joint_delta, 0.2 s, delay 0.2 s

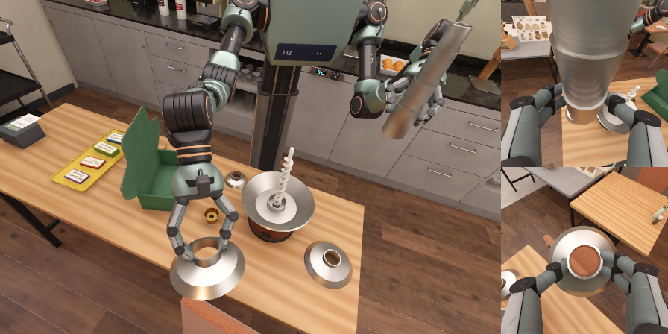R joints 62 18 50 22 -71 65, 814 -392 403, 69 7 -72, 19 -98 10, 43, tips 0 -30 145, 12 31 146, -12 28 146. L joints 39 -3 121 34 -106 74, 586 93 521, 63 -58 -52, -68 -73 0, 48, tips 0 33 145, 12 -32 146, -12 -33 146. Torso joints 802. Base. Camera 1015 -380 814, -68 17 -72, 16 98 9

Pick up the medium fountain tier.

R497500507501497502485t500526491i500479494m500481494 L500503503503499503485t500473492i500521495m500521495 B490459377
